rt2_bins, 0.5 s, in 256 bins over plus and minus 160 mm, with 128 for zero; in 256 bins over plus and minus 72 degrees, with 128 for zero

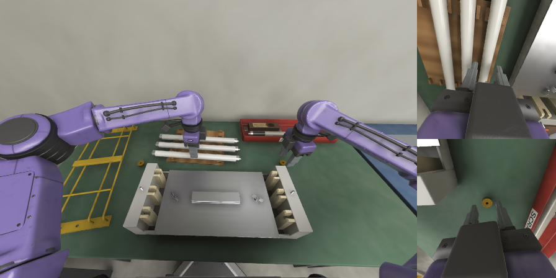R 460 -306 42, 1 0 -100, 99 12 1, 42. L 491 53 54, 0 0 -100, -100 9 -1, 40. Base. Head 0 46. Camera 131 0 489, 70 0 -72, 0 -100 0

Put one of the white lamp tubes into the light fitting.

0 128 128 128 128 128 128 142 128 129 104 128 128 129 147 128 128 128 128 128
